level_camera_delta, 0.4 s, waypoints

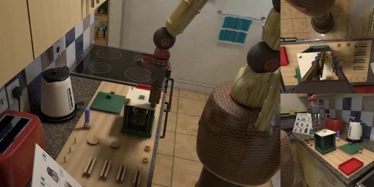R 124 621 922, -1 100 0, -18 0 -98, 22. Camera 1738, 6 54 84, 99 -11 0

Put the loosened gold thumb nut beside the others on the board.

R497477494500534500490
